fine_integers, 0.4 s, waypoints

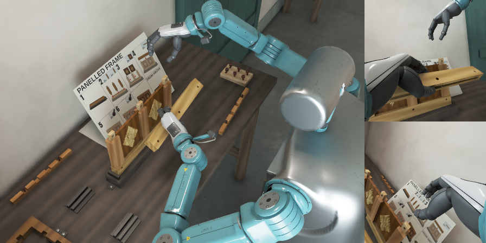R 653 -98 357, 23 33 -92, 87 36 34, 48, tips 15 16 124, 21 78 125, 4 78 125. L 548 -5 201, 47 -68 -56, -81 -7 -59, 35, tips 15 -19 124, 22 -69 125, 5 -69 125. Base. Camera 25 758 1239, 35 -55 -76, -85 -53 0
65256,-9772,35700,16462,25808,6354,4760,1514,1553,12403,2138,7832,12513,387,7794,12516,54768,-523,20109,17180,-20866,14265,3548,1485,-1882,12428,2181,-6921,12536,480,-6939,12544,0,0,0

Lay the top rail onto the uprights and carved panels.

63688,-5678,37002,20271,26378,6272,4791,1532,1535,12395,2134,7837,12500,387,7772,12497,55104,4351,27447,15342,-22723,17452,2027,1840,-4887,11622,2076,-5043,11936,481,-5768,12150,4,-1,0
